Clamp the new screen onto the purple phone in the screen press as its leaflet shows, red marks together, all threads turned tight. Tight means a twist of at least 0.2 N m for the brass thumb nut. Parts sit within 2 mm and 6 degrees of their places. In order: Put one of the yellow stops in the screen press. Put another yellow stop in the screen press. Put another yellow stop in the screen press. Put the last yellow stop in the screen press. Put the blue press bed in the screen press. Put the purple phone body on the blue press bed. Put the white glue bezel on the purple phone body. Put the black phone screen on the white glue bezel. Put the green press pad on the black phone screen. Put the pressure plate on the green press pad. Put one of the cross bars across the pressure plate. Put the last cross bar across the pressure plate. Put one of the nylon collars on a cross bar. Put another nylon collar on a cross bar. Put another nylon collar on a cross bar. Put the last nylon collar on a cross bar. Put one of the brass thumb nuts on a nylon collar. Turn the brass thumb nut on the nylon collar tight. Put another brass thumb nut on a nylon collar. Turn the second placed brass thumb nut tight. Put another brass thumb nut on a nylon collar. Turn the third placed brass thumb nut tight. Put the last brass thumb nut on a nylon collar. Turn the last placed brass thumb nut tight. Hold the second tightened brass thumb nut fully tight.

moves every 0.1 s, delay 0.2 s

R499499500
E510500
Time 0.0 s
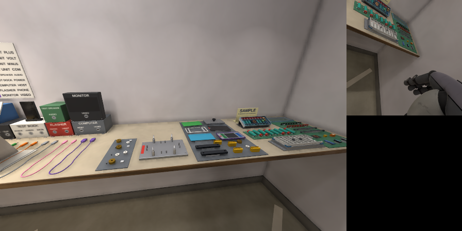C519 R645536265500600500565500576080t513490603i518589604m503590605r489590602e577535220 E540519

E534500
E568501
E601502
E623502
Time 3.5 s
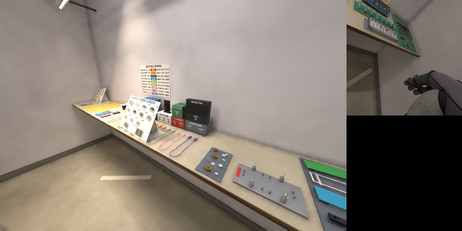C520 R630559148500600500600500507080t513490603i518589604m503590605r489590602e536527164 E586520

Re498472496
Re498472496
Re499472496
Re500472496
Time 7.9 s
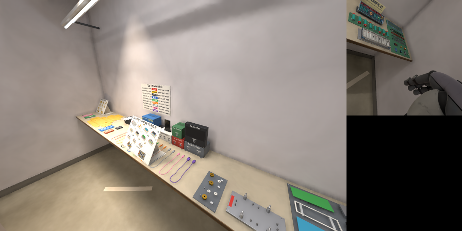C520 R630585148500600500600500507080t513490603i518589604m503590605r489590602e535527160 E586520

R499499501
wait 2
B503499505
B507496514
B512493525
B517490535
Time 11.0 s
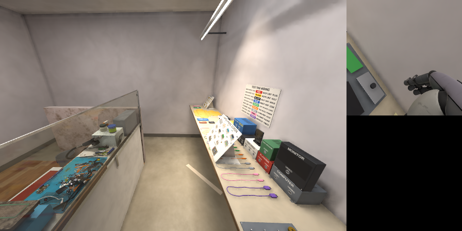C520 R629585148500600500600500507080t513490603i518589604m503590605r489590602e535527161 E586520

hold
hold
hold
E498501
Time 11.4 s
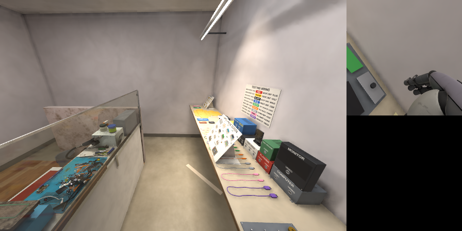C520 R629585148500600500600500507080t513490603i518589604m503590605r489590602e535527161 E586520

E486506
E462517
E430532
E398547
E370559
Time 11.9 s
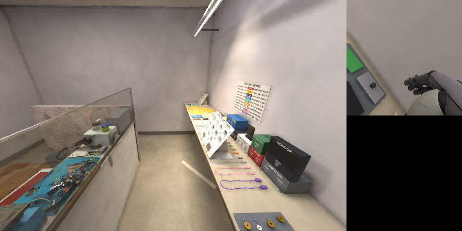C522 R635584159500600500599500515080t513490603i518589604m503590605r489590602e540526164 E581522

E350568
E339572
E338573
E347569
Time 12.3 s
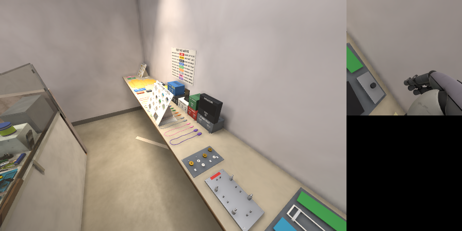C536 R649578240500600500577500563080t513490603i518589604m503590605r489590602e565520195 E550536

E365561
E391549
E424535
hold
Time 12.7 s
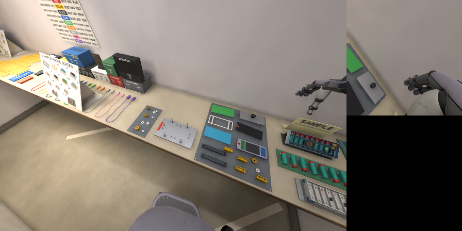C552 R612572330500600500525500597080t513490603i518589604m503590605r489590602e570513245 E514552

hold
hold
hold
hold
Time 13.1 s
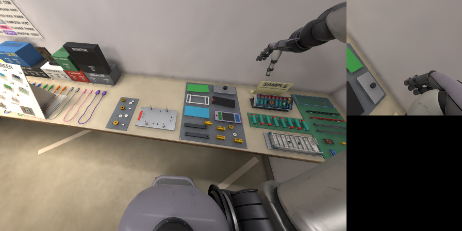C558 R590570352500600500506500600080t513490603i518589604m503590605r489590602e566511260 E503558

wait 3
Ri499500500m500489500r500496501
Ri497500500m500467492r500476499
Ri496500500m501453473r501449481
Ri496500500m502461461r502451459
Rm502481467r504472459
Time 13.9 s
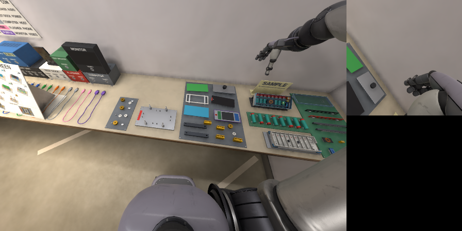C558 R589570352500600500505500600080t513490603i517589604m503575604r489582603e566511260 E502558

Rr502493473
Rm500499494
Rr500500495
R498501496t500506501i500493501
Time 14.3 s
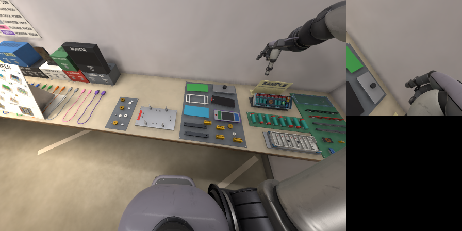C558 R589570352500600500505500600060t513489603i513588604m505537564r492534560e566511260 E502558

R498506487500501500500t500512501i500488501
R496513475500502500500t500514501i500488500
R495519463500504500500t500512500i500493499
R493524455500504500500t500512500i500492499e482483474
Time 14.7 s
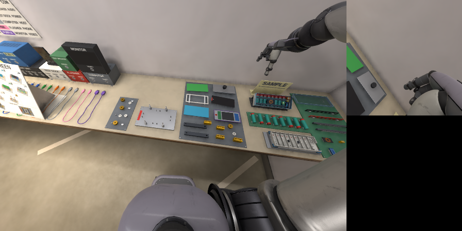C558 R589570351500600500505500600050t513495604i513580606m505537563r492534555e566511259 E502558

R493525452500504500500t500513500i500488500e463481483
R494525453500505500500t500507500i500491500e451482493
R495525453500506499500t501510499i501490499m500500499r500500499e448486499
R496527452500506499500t500499500i500498500r499500500e454491501
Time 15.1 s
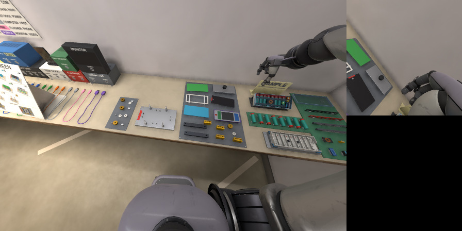C558 R587578339499600500509500600028t513511605i513568605m505537563r492534555e561506252 E502558

R496531452500505499500t500502500i500498500e464495501
R496535453500505500500t500511498i501488498r500500499e476498501
R495540456500504500500t500502500i500499500r501500500e490499501
R495544459500504500500m500500501e504501501
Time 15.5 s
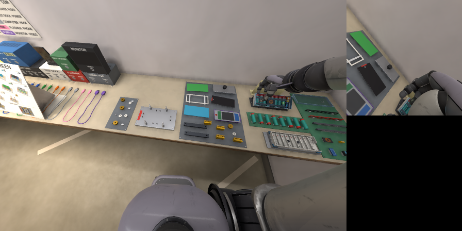C558 R586586324500600500515500599020t513516604i513561605m505537562r491534555e547502251 E502558

R495548463499504500500i499506501r500500501e512503509
R496551467e506509528
R496554473499503500500e497519552
R497555478500502499500e497527563
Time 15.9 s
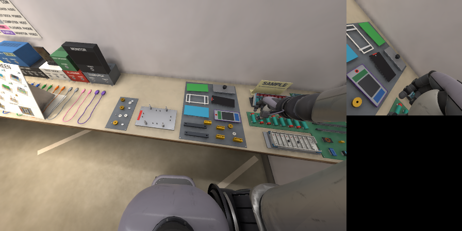C558 R584600311500600501519499598017t513519604i513560605m505537563r492534555e546502252 E502558

R498556484
R500556488
R501550492500501499500
R500540495500501499500
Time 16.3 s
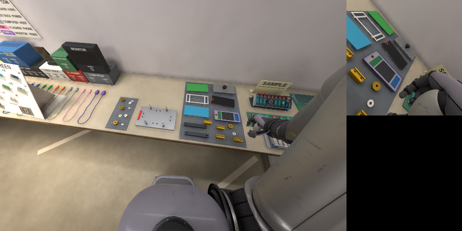C558 R583617303499600500522500598018t513518604i513560605m505537563r492534556e547509268 E502558

R499526498
hold
hold
hold
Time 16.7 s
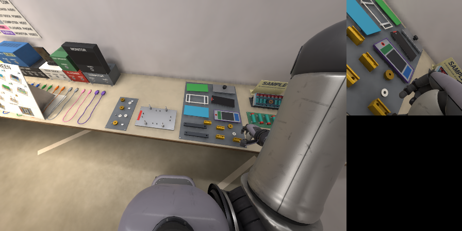C558 R583632301500600500522500597018t513518604i513560605m505537563r492534556e551520282 E502558

hold
R499489499
R499479499
R499466499e489472470
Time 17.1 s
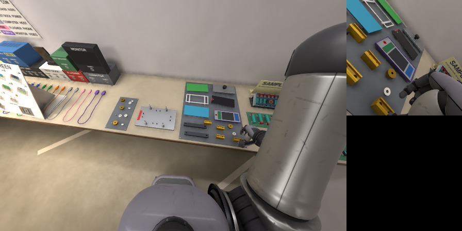C558 R583633301500600500522500597018t513518604i513560605m505537563r492534556e551522283 E502558

R499459500
R499458500e480470463
R499461500e476478471
R499473499e480487482
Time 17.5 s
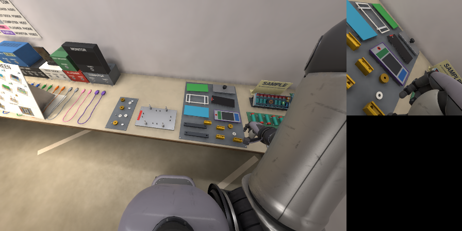C558 R583623301500600500522500597018t513518604i513560605m505537563r492534556e548515276 E502558

R499484500e488494491
hold
hold
hold
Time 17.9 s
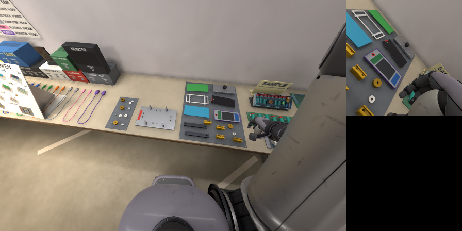C558 R583615301500600500522500597018t513518604i513560605m505537563r492534556e542509269 E502558

hold
R499500499
R498501498499500501500
R496504495497500503500
R493507490494501505500
R491510485491501507500
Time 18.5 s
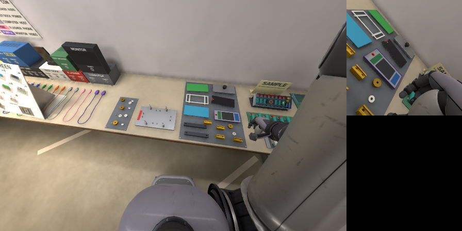C558 R583615300499600499523501597018t513518604i513560605m505537563r492534556e542509268 E502558

R490513480487501508500e511499496
R489515476484502508500e515498494
R490516473482502508500e517498493
R492516470481502506500e519499492
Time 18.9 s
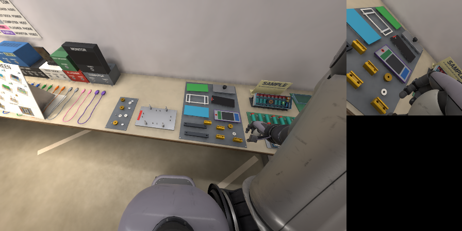C558 R580618295492599489523512597018t513518604i513560605m505537563r492534556e544509268 E502558

R495515468480502504500e521500491
R499514469481502502500e523500491
R504513471482502498500e524501491
R508512476485501495500e524502490
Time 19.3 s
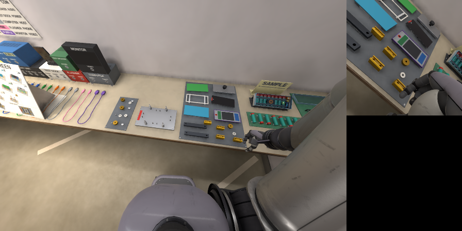C558 R578623285484594469524534591018t513518604i513560605m505537563r492534556e550508265 E502558

R512512483489500492500e524503490
R515511491494499490500e525504490
R517509500500499489500e525505489
R517507509505498489500e525505489
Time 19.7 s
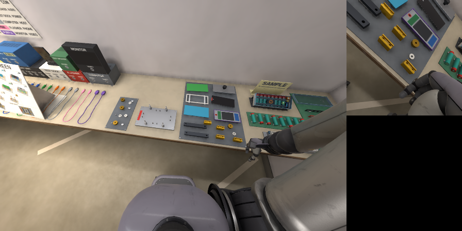C558 R581627277488588455527547584018t513518604i513560605m505537563r492534556e558508262 E502558

R514506517510497490500e524506488
R510504524514497491500e523507489
R505502530518496494500e522507489
R500499534520496497500e521507489
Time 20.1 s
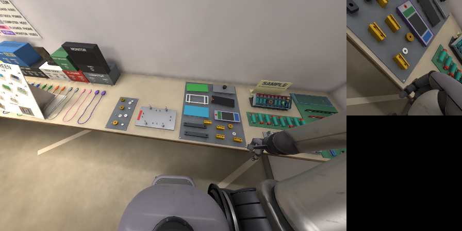C558 R586630280499591459530539587018t513518604i513560605m505537563r492534556e566510258 E502558

R496497534521496499500e519508490
R492495533520496501500e517507491
R490494529518496503500e515507492
R489494525516496504500e513506493
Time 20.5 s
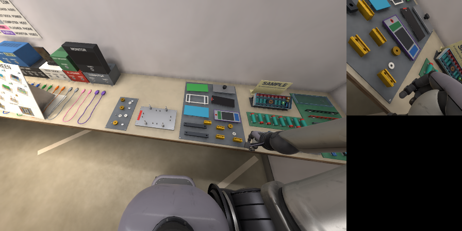C558 R587630291505598479528519594018t513518604i513560605m505537563r492534556e572512255 E502558

R490494520513497504500e511505494
R491495515510497503500e508504495
R494496509506498502500e506503497
Re503502498
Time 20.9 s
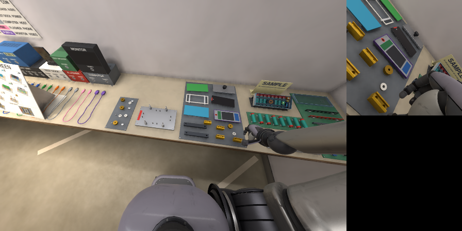C558 R584629299501600496523504597018t513518604i513560605m505537563r492534556e576514253 E502558

hold
hold
hold
R499507500
R499515500500501500500
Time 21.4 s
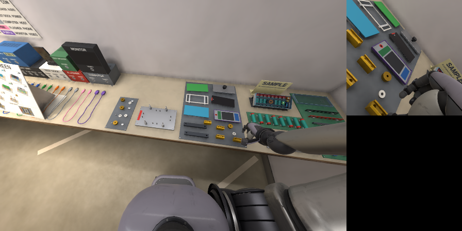C558 R583628301500600500522500598018t513518604i513560605m505537563r492534556e577515252 E502558

R499520500
R499520500
R499514500
hold
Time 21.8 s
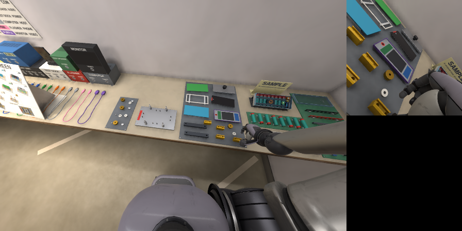C558 R583631301500600500523500597018t513518604i513560605m505537563r492534556e579517255 E502558

R499503500
hold
hold
hold
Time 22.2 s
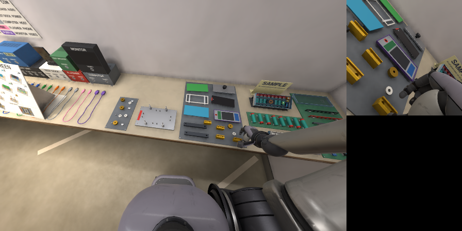C558 R583635301500600500523500597018t513518604i513560605m505537563r492534556e581520258 E502558

R499503500
R499507500
R499513500
R499516500t500505500i500496500
R499517500i500495500
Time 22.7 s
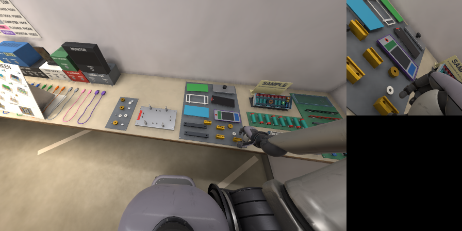C558 R583636301500600500523500597018t513518604i513560605m505537563r492534556e581521259 E502558

R499514500t500505500i500495500
R499509500t500505500i500495500
Ri500495500
Rt499504500i500495500
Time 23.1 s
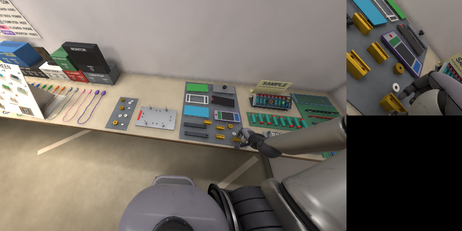C558 R583641301500600500523500597011t513522604i513556605m505537563r492534556e584525262 E502558

Rt499504500i500495500
Rt500502499i500497499
Rt501507498i501492497m500500498r500500499
Rt502512496i502488495m500500497r500500497
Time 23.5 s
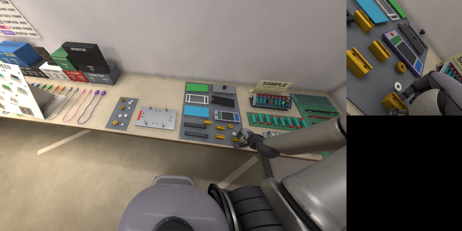C558 R583642301500600500523500597006t512526605i513552606m505537563r492534556e584526263 E502558

Rt502514495i503487495
Rt501515495m500500497e507503492
Ri502487496r500500498e516506481
Rm500500497r500500498e523510472
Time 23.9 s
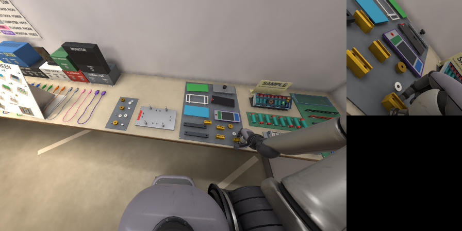C558 R583643301500600500523500597004t513527604i514550605m505537560r492534553e584526263 E502558

Rt503513496r500500498e525513468
Re524515467
R498497500i502486495m500500498r500500498e520513469
R497485500e503495478
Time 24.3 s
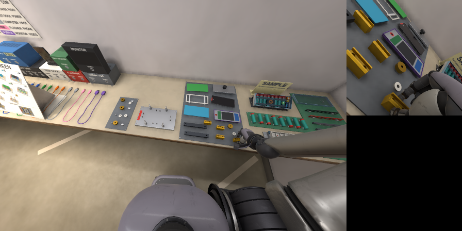C558 R583643301500600500523500597004t512527604i514550606m505537557r492534551e590529256 E502558

R495471501e483474489
R482463508501499500500i501487495m500500498r500501498e466461506
R466464515
R449474522500499500500
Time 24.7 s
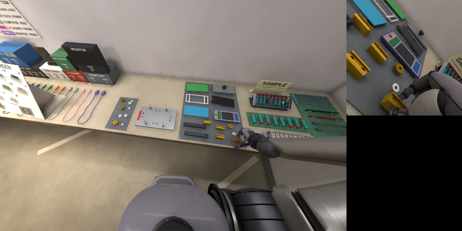C558 R583639301500600500523500597004t513527604i514550606m505537555r492534549e592528249 E502558

R438485527500499500500m500501498r500501499
R432493529
R429496529500498500500
R428497529
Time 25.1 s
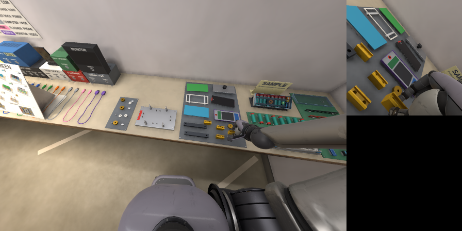C558 R570630307500600501522499598004t514527604i513550605m505537553r492535547e578518257 E502558

R428497529500498501500e442498536
R428497529500498501500e443500529
R428497529500498501500e440501523
R428497529e435502517
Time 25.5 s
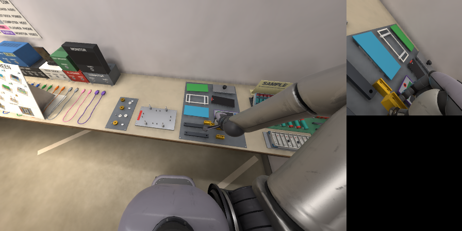C558 R549628317501600500521500598004t514527604i513550605m505538552r492536547e560515272 E502558

R428497529500498501500e430503511
R428497529e429506505
R428497529500498500500e438510503
R428497530500498500500e454514506
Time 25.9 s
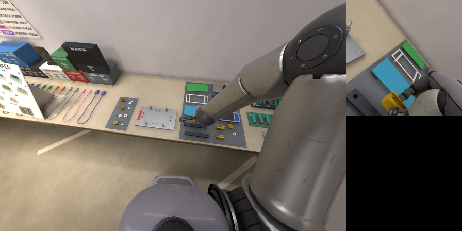C558 R527628327500600500519500598004t514527604i513550605m505538552r492536547e540516279 E502558

R428497530501498501500e474519513
R428497529500498501500e491525522
R429498529e501532530
R433504527e502540534
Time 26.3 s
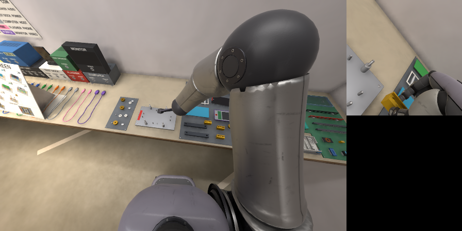C558 R504627337501600500517500599004t514527604i513550605m505538552r492536547e523520281 E502558

R440511525e498546533
R456521518e496546528
R473528511e497542522
R487523505e499529514
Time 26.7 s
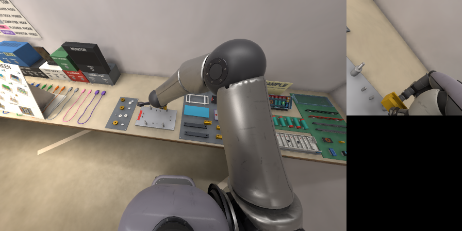C558 R483628346500600500516500599004t514527604i513550605m505538552r492536547e523531290 E502558

Rt500514496r500501500
hold
R500501499501499500500
hold
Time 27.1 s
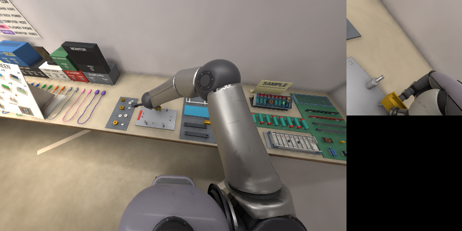C558 R476635349500600500516500599004t514527604i513550605m505538552r492536547e522542296 E502558

hold
hold
R500500500
R499502500500499500500
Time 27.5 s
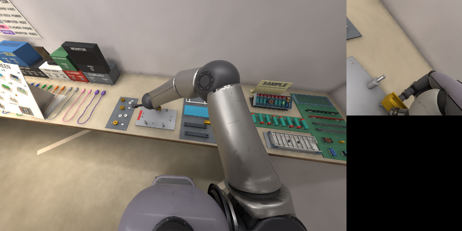C558 R476635349500600500515500599004t513527604i513550605m505538552r492536547e522542296 E502558

R499506500
R499510499e503510505
R500513499e505513507
R500513499e506514507
hold
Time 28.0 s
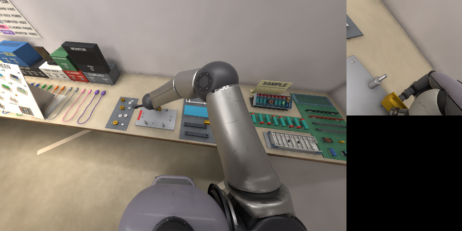C558 R476637349500600500514500599004t513527604i513550605m505538552r492536547e522543297 E502558

R499505499
hold
hold
hold
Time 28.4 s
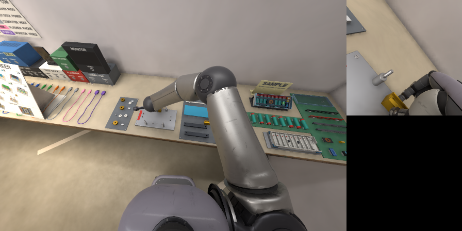C558 R476640349500600500514500599004t513527604i513550605m505538552r492536547e523547298 E502558

hold
Rt502510497i502490496
R500500500t501503499i501496499
Rt500499500i500501500
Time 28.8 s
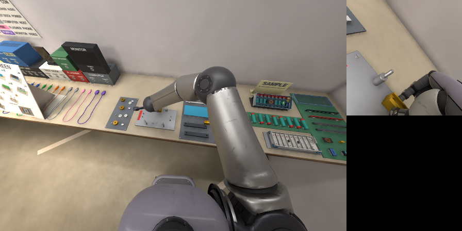C558 R476641349500600500514500599004t512527604i513550605m505538552r492536547e523547299 E502558

Rt500498500i500502500
Rt500497500i499503500
R500497499t500500499i499500500
R501485499500501500500t500496500i499505500m500500501r500500501
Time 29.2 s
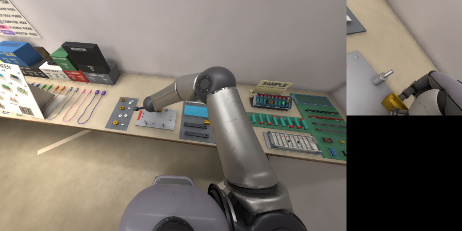C558 R476641349500600500514500599007t512525604i513552606m505538552r492536547e523547299 E502558

R503473498500503500500t500488500i500513500m500499504r500499504
R513467496500510500500t500483501i500518500m500497505r500497505
R524470492500518500500t500486500m500499505r500498506
R535480489500525500500m500500505
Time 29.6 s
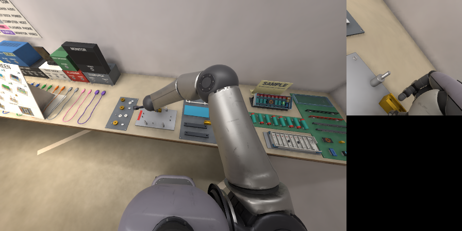C558 R476637349500600500515500599015t512520604i512558606m505538554r492536548e524545298 E502558

R541489487500530500500m500501505r500500503
R544496486500533500500
R546500486499534500500
R547501486499534500500r500500501
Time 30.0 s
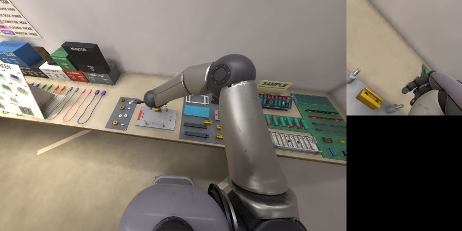C558 R485630346500600501537500593034t512507604i513572606m505536560r492534554e528538296 E502558

R547501486499534499500
R546501486500534499500
R546500486500534499500
R546500486500534500500
